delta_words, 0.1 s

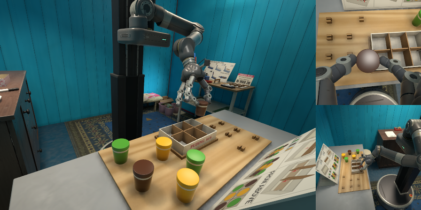R 212 193 629, 31 79 -53, -86 -1 -51, 47, tips 0 -37 176, 30 111 167, 0 33 178, -30 112 167. Base. Camera 341, 3 34 94, 100 -8 0

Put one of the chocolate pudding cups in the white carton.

R up 4 near 38 ccw 9 close 15t500503500i500500500m500495499r500500500 B500500500
